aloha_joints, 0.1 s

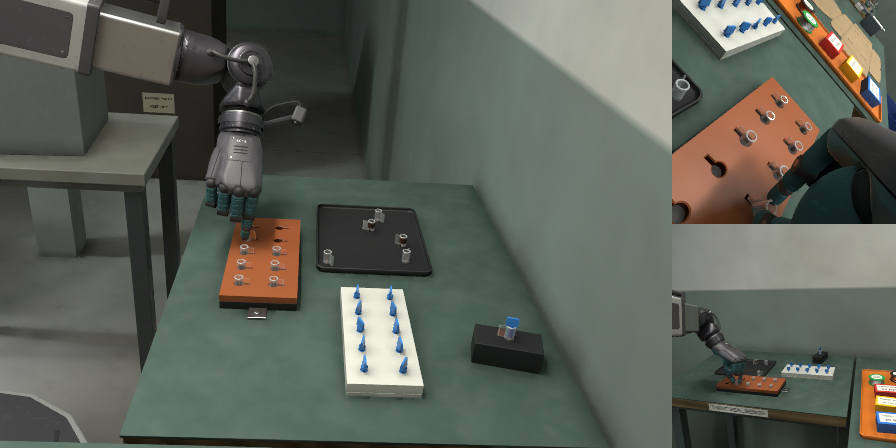R joints 3 76 87 -34 -87 100, 576 -132 40, -9 4 -99, -17 -99 -3, 0, tips 22 37 122, 21 59 122, 6 29 74, -8 26 66, -19 29 67. Torso joints 679. Base. Camera 449 -970 495, 27 84 -46, 96 -28 7
[0.053, 1.329, 0.087, -0.602, -1.520, 1.744, 0.00, 0.022, 0.037, 0.122, 0.021, 0.059, 0.122, 0.006, 0.029, 0.074, -0.008, 0.026, 0.066, -0.019, 0.029, 0.067, 0.679, 0.000, 0.000, 0.000]

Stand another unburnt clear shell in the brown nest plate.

[0.054, 1.329, 0.087, -0.603, -1.518, 1.744, 0.00, 0.023, 0.043, 0.120, 0.021, 0.053, 0.121, 0.006, 0.029, 0.074, -0.009, 0.026, 0.069, -0.016, 0.029, 0.065, 0.679, 0.000, 0.000, 0.000]
